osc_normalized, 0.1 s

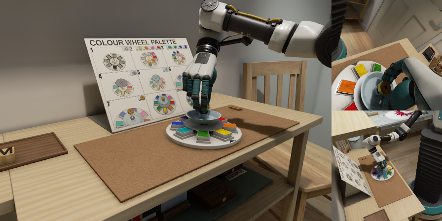R 495 -287 90, 0 0 -100, -1 100 0, 32, tips 14 23 124, 24 70 125, 6 70 125, -10 41 66, -21 40 59. Base. Camera 317 296 256, 43 -86 -29, -89 -45 -1

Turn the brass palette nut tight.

[0.000, 0.000, 0.000, 0.000, 0.000, 0.000, 0.53, -0.003, 0.011, 0.006, 0.000, 0.000, 0.000, 0.000, -0.018, 0.006, 0.000, 0.000, 0.000, 0.000, 0.000, 0.000, 0.000, 0.000, 0.000]
